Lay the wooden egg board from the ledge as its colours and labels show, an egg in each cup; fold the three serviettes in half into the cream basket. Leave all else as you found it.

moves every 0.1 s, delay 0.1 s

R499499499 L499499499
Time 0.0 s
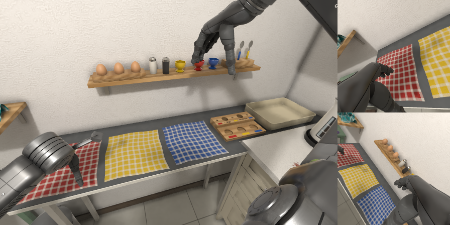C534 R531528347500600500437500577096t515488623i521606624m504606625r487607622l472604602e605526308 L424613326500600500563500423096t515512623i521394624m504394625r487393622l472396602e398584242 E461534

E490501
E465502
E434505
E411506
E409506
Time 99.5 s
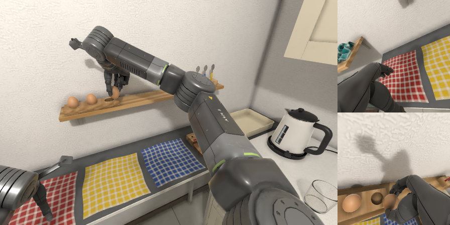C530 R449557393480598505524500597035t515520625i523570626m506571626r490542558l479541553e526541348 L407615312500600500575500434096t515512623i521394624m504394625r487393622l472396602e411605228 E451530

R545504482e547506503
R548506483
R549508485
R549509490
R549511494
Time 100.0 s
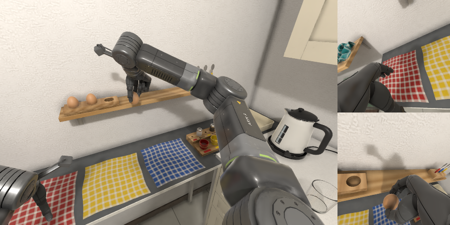C530 R472561386480598506524499597035t515520625i523570626m506571626r490542558l479541553e550546349 L407615312500600500575500434096t515512623i521394624m504394625r487393622l472396602e411604228 E451530

R549514499
R548516503
R547517508
R546517511
R544518514
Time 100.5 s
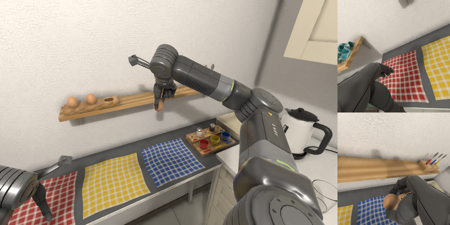C530 R496569388480598505524500597035t515520625i523570626m506571626r490542558l479541553e573553341 L407615313500600500575500434096t515512623i521394624m504394625r487393622l472396602e410604228 E451530

R544519515500501500500
R544519515
R544520515
R544519515
R544519514
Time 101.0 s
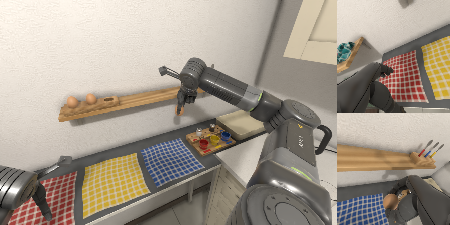C530 R519580396480598505525500597035t515520625i523570626m506571626r490542558l479541553e589556330 L407615313500600500575500434096t515512623i521394624m504394625r487393622l472396602e410604228 E451530

R544519515e523505479
R544519515e520505480
R543519515e518504481
R544519515e516502483
R544519515e513501485
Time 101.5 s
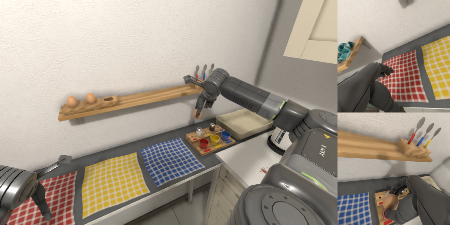C530 R541590405480598505525500597035t515520625i523570626m506571626r490542558l479541553e599557320 L407614312500600500575500434096t515512623i521394624m504394625r487393622l472396602e410604228 E451530

R543519515e510501488
R543519515e508501490
R544520516e506502493
R544520516e504502496
R543521515e501502498 Le502500502
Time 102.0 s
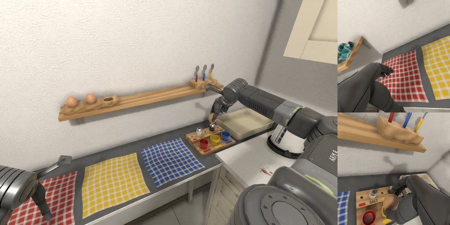C530 R563601413479598505525500597035t515520625i523570626m506571626r490542558l479541553e602558315 L407614312500600500575500434096t515512623i521394624m504394625r487393622l472396602e410604228 E451530

R542522514e498502502
R539523514e497502503
R533525512
R525526509
R515525505
